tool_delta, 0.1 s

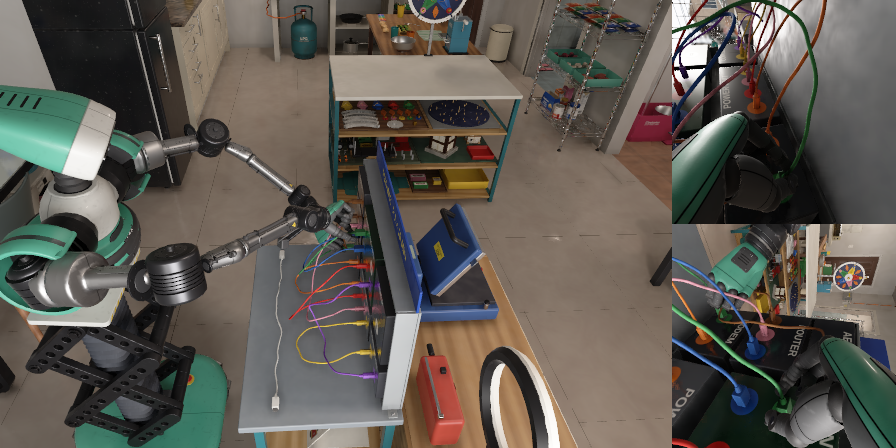R 57 798 959, 75 66 6, -8 0 100, 9, tips 15 25 125, 18 55 121, 7 43 73, -10 40 63, -21 39 59. L 40 1004 1130, 76 64 4, -6 0 100, 0, tips 15 -38 124, 16 -55 125, 7 -44 73, -10 -40 65, -21 -39 58. Base. Camera 1840, 1 62 78, 100 -2 0

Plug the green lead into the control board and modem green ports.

R496499509500500500513t499500500i495526505m500500500r500500502l500500501 L499503506499500500500t503477490i505525489m500500497r500500497l501500497 B500500500
